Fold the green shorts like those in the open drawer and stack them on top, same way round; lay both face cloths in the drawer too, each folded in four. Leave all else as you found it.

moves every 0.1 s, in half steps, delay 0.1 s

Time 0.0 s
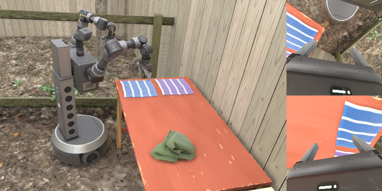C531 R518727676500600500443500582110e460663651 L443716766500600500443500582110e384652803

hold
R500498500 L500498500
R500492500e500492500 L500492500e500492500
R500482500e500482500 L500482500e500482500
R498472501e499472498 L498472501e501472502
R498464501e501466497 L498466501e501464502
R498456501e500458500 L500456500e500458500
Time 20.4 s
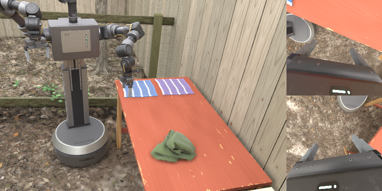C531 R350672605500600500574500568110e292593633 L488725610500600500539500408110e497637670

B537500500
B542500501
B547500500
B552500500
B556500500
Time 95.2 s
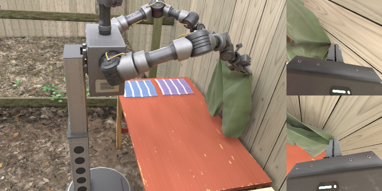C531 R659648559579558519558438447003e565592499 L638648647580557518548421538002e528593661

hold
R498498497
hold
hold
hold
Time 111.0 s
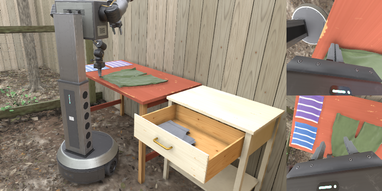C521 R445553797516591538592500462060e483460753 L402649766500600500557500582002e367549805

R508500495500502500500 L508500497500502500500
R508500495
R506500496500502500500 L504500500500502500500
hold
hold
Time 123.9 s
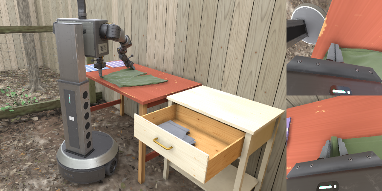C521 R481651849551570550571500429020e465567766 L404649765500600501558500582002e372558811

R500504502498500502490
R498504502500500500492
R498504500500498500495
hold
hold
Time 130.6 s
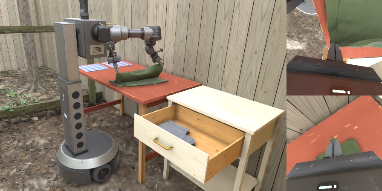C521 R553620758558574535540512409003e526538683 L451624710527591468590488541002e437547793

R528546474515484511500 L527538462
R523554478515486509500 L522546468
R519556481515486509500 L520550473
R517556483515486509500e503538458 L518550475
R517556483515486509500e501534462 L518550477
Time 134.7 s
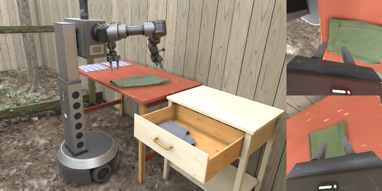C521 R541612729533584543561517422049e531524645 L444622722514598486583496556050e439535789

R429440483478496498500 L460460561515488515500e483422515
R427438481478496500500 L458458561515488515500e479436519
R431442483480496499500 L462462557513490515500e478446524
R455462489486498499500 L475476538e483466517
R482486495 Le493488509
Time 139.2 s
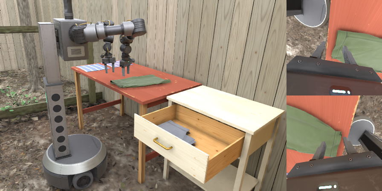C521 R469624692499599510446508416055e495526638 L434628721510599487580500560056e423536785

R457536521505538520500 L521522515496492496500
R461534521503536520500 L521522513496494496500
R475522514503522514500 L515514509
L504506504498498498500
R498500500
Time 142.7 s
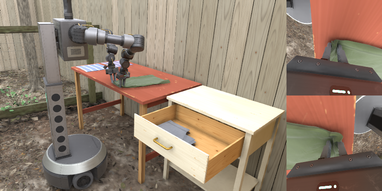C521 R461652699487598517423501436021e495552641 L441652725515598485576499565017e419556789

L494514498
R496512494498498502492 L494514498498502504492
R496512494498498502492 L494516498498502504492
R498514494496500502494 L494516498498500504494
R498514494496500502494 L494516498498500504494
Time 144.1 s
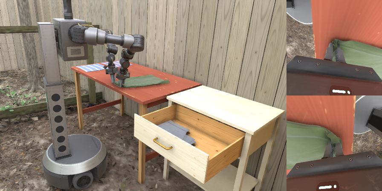C521 R461652699487598517423501436009e494551641 L441652724514598484577500564010e419556789

R504466500496500504500 L502468506
R508448503 L509448507
R508438505 L509436507
R508434505 L507434508
R508434505498500500500 L507436508e501440510
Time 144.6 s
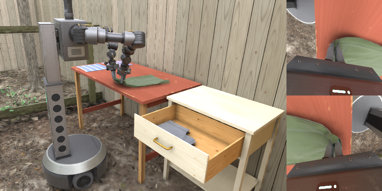C521 R463641700485598516423499436006e495545640 L442641726512598484577501564006e419549790

R508438505 L507438508
R509442507e500452500 L509442507
R504462504e500464500 L504462504
hold
hold
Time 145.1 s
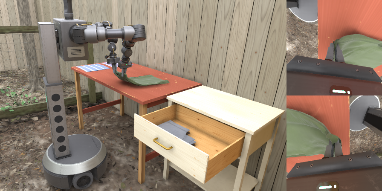C521 R464628701485598515423498436006e496534640 L444629727512598484577501564006e418537792

hold
hold
hold
hold
L498500500
hold
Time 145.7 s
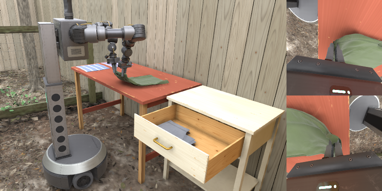C521 R464629701485598515423498436006e496534640 L444629727512598484577501564006e419537792

hold
R515468511 L513468513
R530434524 L528434524
R538412531 L538412533
R536412532 L536414534
R538414531 L536414532
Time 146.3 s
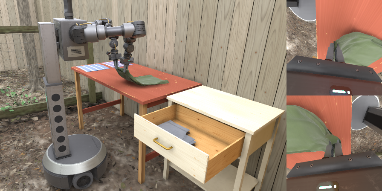C521 R469619705485598515423498436006e495526640 L448619731512598484577501564006e416529794

R538414531e485436511 L538416531
R538416529 L538414531
R538414531500502498500 L538414531e480436501
R538414531 L536414532500500498500e482438495
R538412531 L538414531
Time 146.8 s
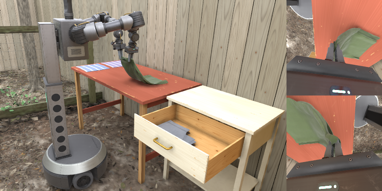C521 R478598713485598515423498436006e491512643 L457598739512598483577501564006e412514796

R538414529 L538414531
R534416528502500498500 L536414530502500500500
R521416517504500496500 L521416517504500498500
R504416504506500494500 L504418502506500494500
R493416492505500492500 L492418495507500491500e475436484
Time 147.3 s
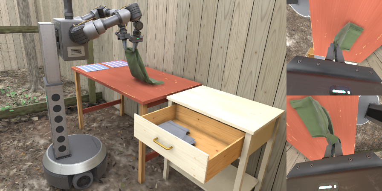C521 R487577720487598516423500436006e486500647 L466577746514598484577500564006e408501794

R491416491507502491500 L489416493507500491500e466422476
R493414492507502491500 L491416493507498491500e466424472
R493416492505502492500e474448476 L492418495508498493500
R494418494506500494500e468442478 L494418494508498493500
R494418494506500494500e460436477 L494418496505500492500e462434469
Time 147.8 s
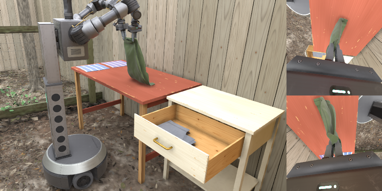C521 R485556718494597522422509438006e481488641 L464556744521597490576491565006e400485789

R494418494507500491500e460442477 L492418495505500492500e460436467
R491416493507502491500e463450481 L490416495507500491500e462444467
R491416493507502491500 L491416493507498491500e470454468
R496420494506502494500 L494422494506498494500e465452464
R498448496504500494500 L498448496504500496500e474464474
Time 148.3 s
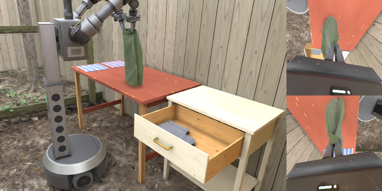C521 R484536717500596527423518439006e472474636 L463536743527596496574482564006e392471781

hold
R500498500 L500498502
hold
hold
hold
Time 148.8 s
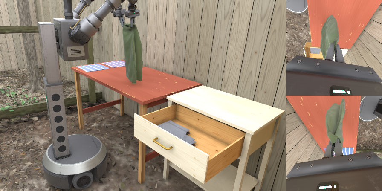C521 R483529716503596529423520439006e469471634 L462529742529596497574479564006e388466778

R498496498500500500500
R498496498
R498498498
L500500502
hold
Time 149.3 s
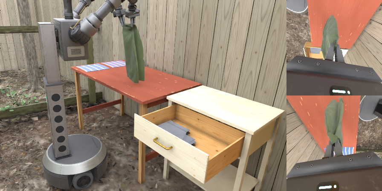C521 R483529716502596529423520439006e469471634 L462529742529596497574479564006e388466778

hold
hold
hold
hold
hold
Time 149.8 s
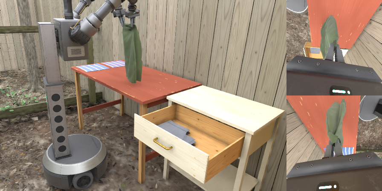C521 R483529716502596529423520439006e469471634 L462530742529596497574479564006e388466778

hold
hold
hold
hold
hold
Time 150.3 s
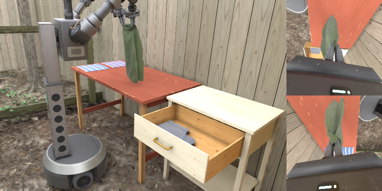C521 R483529716502596529423520439006e469471634 L462530743529596497574479564006e388466778

hold
hold
hold
hold
hold
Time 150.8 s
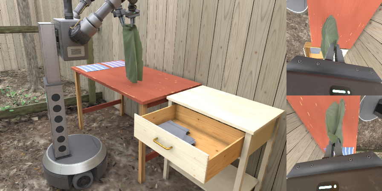C521 R483529716502596529423520439006e469471634 L462530743529596497574479564006e388466778

hold
hold
hold
hold
hold
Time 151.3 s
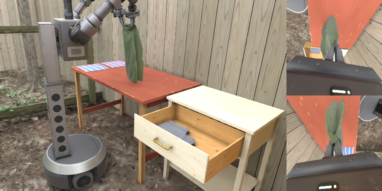C521 R483529716502596529423520439006e469471634 L462530743529596497574479564006e388466778

hold
hold
hold
hold
hold
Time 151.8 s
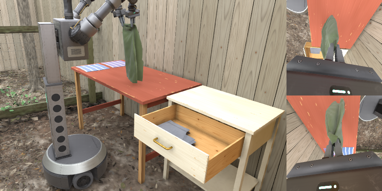C521 R483529716502596529423520439006e469471634 L462530743529596497574479564006e388466778

hold
hold
hold
hold
hold
hold
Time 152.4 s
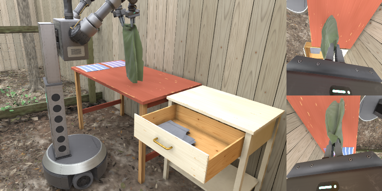C521 R483529716502596529423520439006e469471634 L462530743529596497574479564006e388466778

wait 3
B500500496
B501500489
B501500481
B502500475
R502498496 B502500469
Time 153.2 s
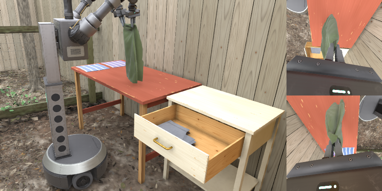C521 R484529713503596529422520441006e468471631 L464530740529596496576479562006e392466777

R502498496 B502500462
L500500498 B502500455
R500498496 B503500449
B504500443
B504500439
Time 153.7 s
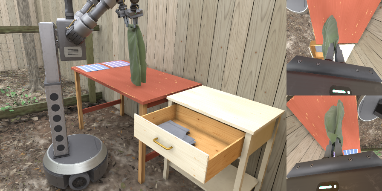C521 R490529695507596528414520453006e463471616 L474530724528596492584479551006e408466772

L500498498 B504500434
B504500429
B505500425
B505500420
R498498496 L500500498 B505500418
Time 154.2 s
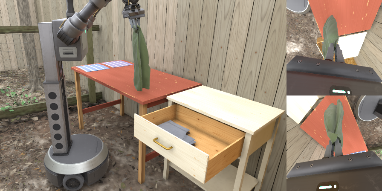C521 R495529663514596525405520475006e449471593 L486530695526596486593479529006e432466757

B505500415
L498500500500500500490 B506499412
B506499411
R498498498500502500500 L498498500 B505499410
B505499410
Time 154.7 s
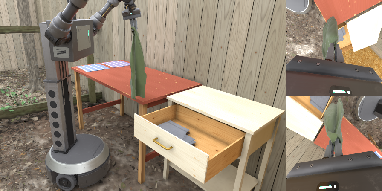C521 R489529623521596520402520504006e424471570 L490530656520596478598480500005e458466731

B505499411
B506499411
B506499411
B506499414
B505499416
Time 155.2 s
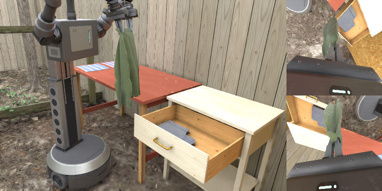C521 R469529584526596513409520536006e392471555 L482530615512596473593480469005e475466697

B504499419
B504499421
R498496502 B504499426
B505499430
B504499434
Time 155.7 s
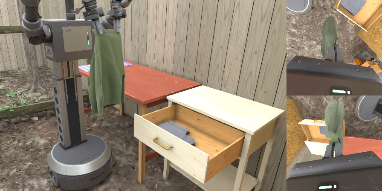C521 R443529557529596505423520560006e360471551 L463530583504596471580480444005e480466664

B504499439
B503499445
L500498506 B503499451
R500498504 B502499457
B502499463
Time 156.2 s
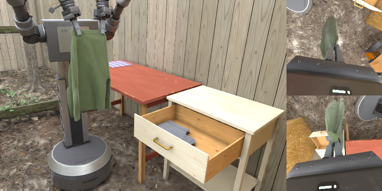C521 R419529541529596499437520575006e337471553 L444530563498596471567480428005e478466638

B501499469
B501499476
B501499483
R502498502500498500500 L502498504 B501499490
B501499497
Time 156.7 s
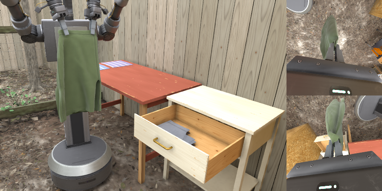C521 R406529537529596496445520581006e326471556 L434530555495596471559480422005e475466627

R502498502 B506499500
B514499500
B523500502
B531500506
B539500508
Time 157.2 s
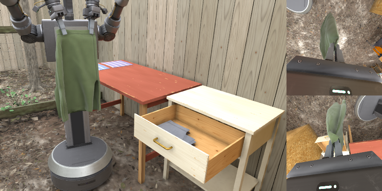C521 R406529533529596495446520582006e326471553 L434529551494595471557479421005e476466620

B548500507
B554501507
B559501507
B565501506
B569501504
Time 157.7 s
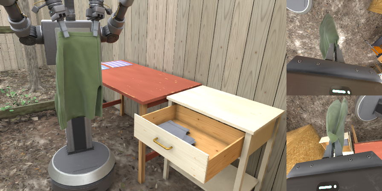C521 R416529509529596496446520581006e336471530 L444529528494596471558479421005e486466598

B572502504
B573502503
B574502501
B575501499
B574501499
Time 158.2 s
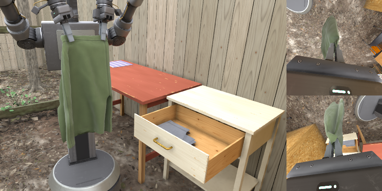C521 R432529475529596496445520581006e351471496 L460530494495596471558480421005e501466565

B572501499
B569501499
B564501498
B558501498
B551501498
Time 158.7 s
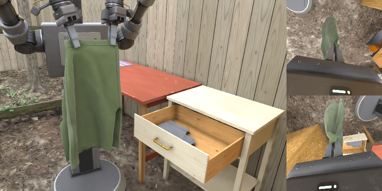C521 R446530442529596496445520581006e366471463 L474530461495596471559480422005e515466532

B545501497
B537501497
B530501497
B521501498
B513501498
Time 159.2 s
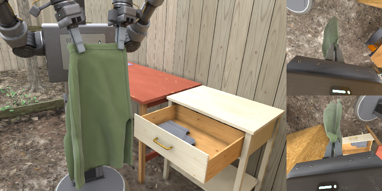C521 R455530422529596496445520581006e374471443 L483530441495596471559480421005e524466512

B505501500
B501501505
B500501513
B502501521
B503501528
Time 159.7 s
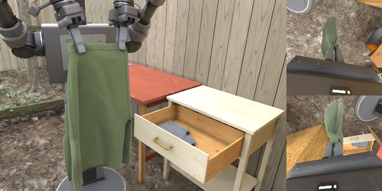C521 R456529420529596496444520581006e376471439 L484529439495596471559479422005e525466510

R506500498 B505501533
R504500500 L506502500 B505501538
B506501543
L500498504 B506501549
B507501556
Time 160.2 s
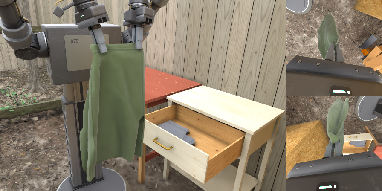C521 R474529423529596500435520573006e391471433 L499530445498596471568480429005e531467521

R502498500 B508501560
L504500502500498500500 B509501565
B509501570
B509501573
R498498504 B510501577
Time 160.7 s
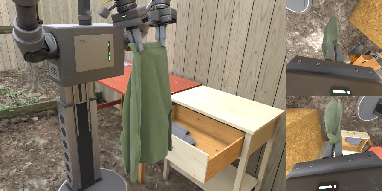C521 R503529434528596506420520557006e420471426 L523530462505596471582480447005e536466543

R498498504498500500490 B511501581
B511502583
L502500504 B511502585
B511502588
R498496502 B511502588
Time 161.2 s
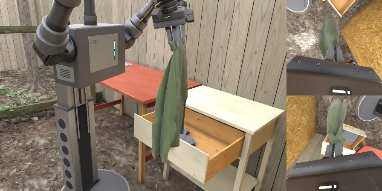C521 R536529458525596513407520532005e459471426 L546530490513596474594480473005e536466572

B511502589
B511502589
B512502589
B511502588
B511502585
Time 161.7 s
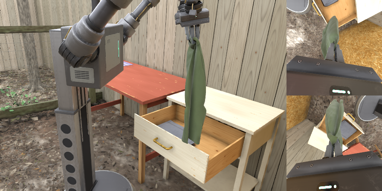C521 R562529495520596521402520501005e500471440 L562530528521596479598480504005e526466603

B510502585
B510502581
B510502580
B509502576
B509502572
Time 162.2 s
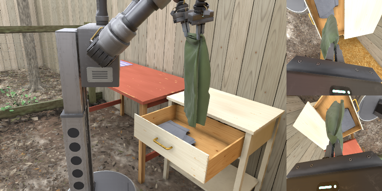C521 R575529534513596526406520471005e531471464 L565530566526596486592480533005e509466627

B508502567
L498498498 B508502562
R498498496 B506502557
B506502552
L498498496 B505502548
